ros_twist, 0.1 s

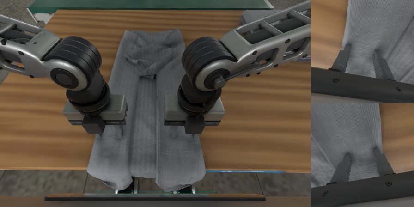R 253 -74 17, -11 1 -99, 0 -100 -1, 44. L 254 117 17, -11 0 -99, 0 -100 0, 44. Base. Head 0 57. Camera 110 0 374, 54 0 -84, 0 -100 0

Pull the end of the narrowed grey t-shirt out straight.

right_twist: {linear: {x: 0.010, y: -0.010, z: 0.120}, angular: {x: 0.00, y: 0.00, z: 0.00}}
right_gripper: {position: 0.056}
left_twist: {linear: {x: 0.010, y: 0.000, z: 0.120}, angular: {x: 0.00, y: 0.00, z: 0.00}}
left_gripper: {position: 0.056}
cmd_vel: {linear: {x: 0.000, y: 0.000}, angular: {z: 0.00}}
head: {pan: 0.00, tilt: 0.00}
